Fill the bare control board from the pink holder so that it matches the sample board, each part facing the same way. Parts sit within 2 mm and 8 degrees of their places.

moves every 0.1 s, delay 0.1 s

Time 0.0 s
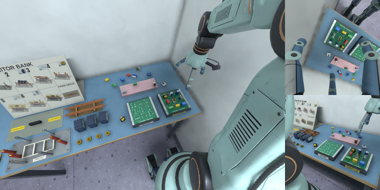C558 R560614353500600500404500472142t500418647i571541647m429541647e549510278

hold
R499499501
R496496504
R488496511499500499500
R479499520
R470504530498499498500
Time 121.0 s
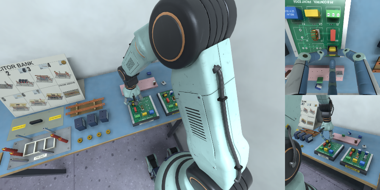C558 R486657341501600498402501520028t500476647i520511646m483510646e519527299

hold
hold
hold
hold
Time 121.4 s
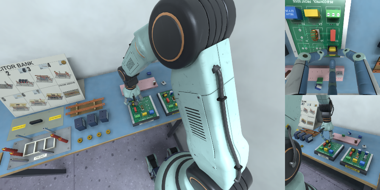C558 R486658341501600498402501520028t500476647i520511646m483510646e519527299

R500501500i499498499
Rt500501500i499499500
Rt500499500i501500500m499501500
Rt500496500i503501500m497502500
Rt500496500i503502500m496502500
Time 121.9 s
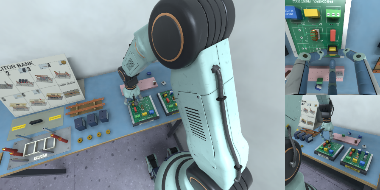C558 R486658341501600498402501520030t500475647i521512647m483510646e519527299

hold
Ri501501500m497502500
Ri501500500m497502501
Rm497502501
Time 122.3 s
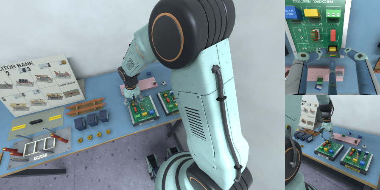C558 R486658341501600498402501520037t500472647i524514647m479512646e519527299

R500496500i501500500
R500492500
R500488499
R500486499
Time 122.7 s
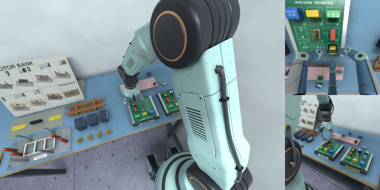C558 R486656341501600498402501520039t500472647i524514647m477513646e519526298

R500487500
R500490500
R500494500
hold
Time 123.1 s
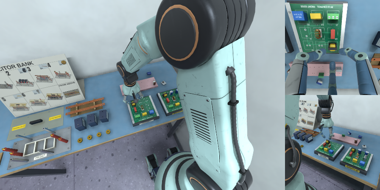C558 R486651341501600499402501520040t500472647i524514647m476513646e521524296

hold
hold
R502497502500502500500
R505494503500506500500t500496500i503502500m496503500
R512492508500516500500
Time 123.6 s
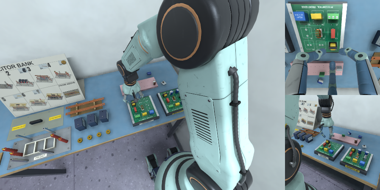C558 R487650342501600499402501522040t500472647i524514647m476514646e522523295

R519493513500526500500i503502500
R524496518501535500500m498501500
R528500521501541499500
R530502522500543499500
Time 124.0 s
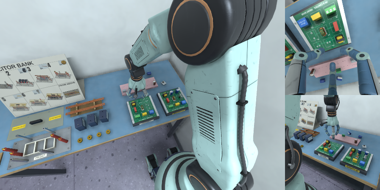C558 R496647348500600499421501561048t500468647i528516647m473516646e526522296

R531502522500543499500
R531503522501542499500
R531504521501543499500
R531504522501544500500
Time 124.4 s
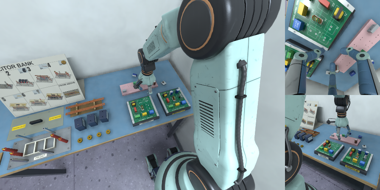C558 R509648357501600499474501597048t500468647i528516647m472516647e530524300

R530503522501543500500
R531503522500543499500
R530504522500543499500
R530506522501544499500
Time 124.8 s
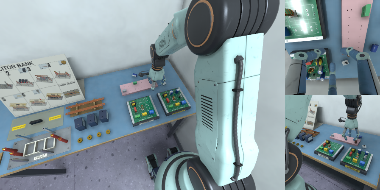C558 R523650366501600499538501593048t500468647i528516647m472516647e535527305

R531510522501544500500
R531514522501544500500
R529519521501542499500
R525521518501535499500
